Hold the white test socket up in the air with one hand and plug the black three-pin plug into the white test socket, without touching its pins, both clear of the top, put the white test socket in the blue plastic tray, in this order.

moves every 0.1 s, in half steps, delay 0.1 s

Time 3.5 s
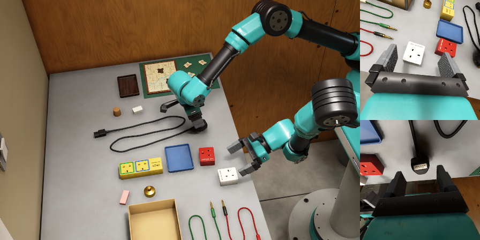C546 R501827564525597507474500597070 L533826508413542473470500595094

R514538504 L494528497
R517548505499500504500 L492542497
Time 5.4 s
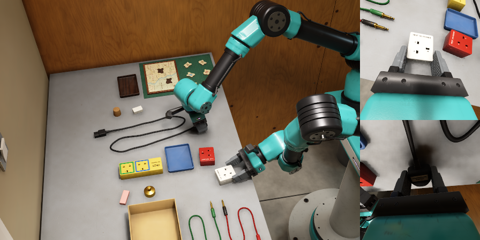C546 R505838565523597507474499597046 L530839507414542472469500595054

L500500500500500500490
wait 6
L500498500
L500490500
L500476500
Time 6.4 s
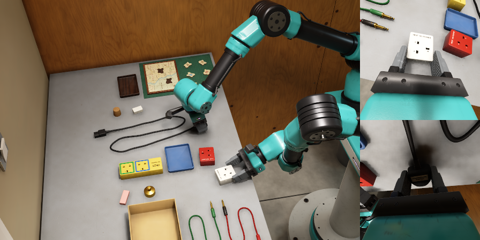C546 R505838565523597507474500597046 L530839507414542472470500595054

L500450500
L498426498500498500500
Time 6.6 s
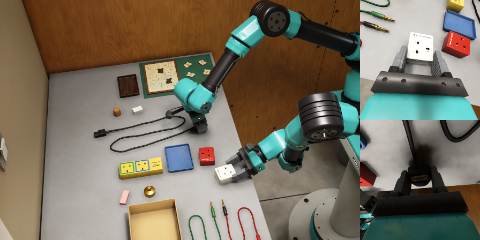C546 R505838565523597507474500597046 L530837507414542472470500595054

L497422491504490501500
L493432479510476502500
